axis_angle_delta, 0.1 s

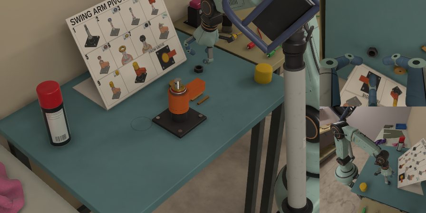R 505 -80 78, 26 -4 -96, -4 100 -5, 49, tips 0 -33 133, 28 16 133, -28 16 133. Base. Camera -506 1112 1104, 56 -53 -63, -72 -70 -5

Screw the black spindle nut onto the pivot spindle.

position: 0.9 -0.4 -3.0; rotation: 0.13 0.99 -0.06 8.9; gripper: 4.9; thumb: 0.0 0.0 0.0; index: 0.0 0.0 0.0; middle: 0.0 0.0 0.0
base: 0.0 0.0 0.0
